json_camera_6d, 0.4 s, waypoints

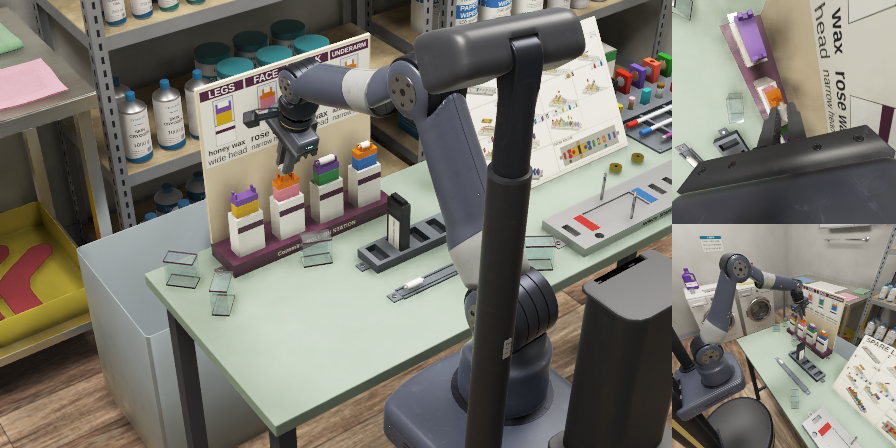R -97 -116 1948, -18 60 78, -54 -73 43, 12. Base. Camera 1245, -2 -81 -59
{"arm": {"position": [-0.097, -0.116, 1.948], "rotation": [-0.825, 0.343, -0.449, -0.536, -0.725, 0.432], "gripper": 0.012}, "base": [0.000, 0.000, 0.000]}

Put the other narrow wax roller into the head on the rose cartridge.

{"arm": {"position": [-0.097, -0.111, 1.950], "rotation": [-0.825, 0.345, -0.447, -0.537, -0.726, 0.429], "gripper": 0.007}, "base": [0.000, 0.000, 0.000]}
